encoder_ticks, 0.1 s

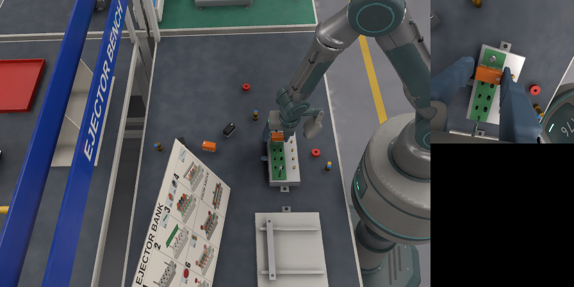R joints 6 31 133 -38 16 -69, 422 -84 68, 4 -17 -98, -99 -16 -1, 53. Torso joints 269. Base. Camera 442 728 1227, 15 -54 -83, -98 -18 -6
2119,2401,3564,1613,2226,1269,53,269,0,0,2048

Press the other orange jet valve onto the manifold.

2118,2402,3563,1615,2226,1267,58,269,0,0,2048
